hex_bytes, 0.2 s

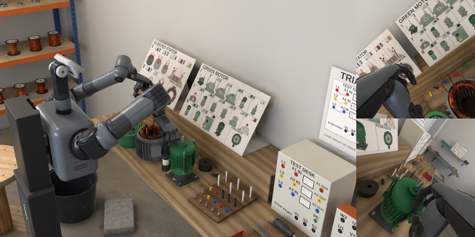R -36 1108 1790, -1 100 -1, 64 0 -77, 5, tips 17 31 107, 25 58 109, 6 45 63, -13 42 57. L -173 1003 2077, 0 100 0, -79 -1 -61, 28, tips 17 -16 108, 27 -78 109, 6 -44 75, -13 -40 66. Base. Camera 1292, 0 48 88, 100 0 0

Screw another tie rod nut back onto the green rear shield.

80A80F8017F280436CF577FF80F7FF80180C7FF8007F18467FF7F9821800800800800800800B3D800800800800800800800800800800800800800800800
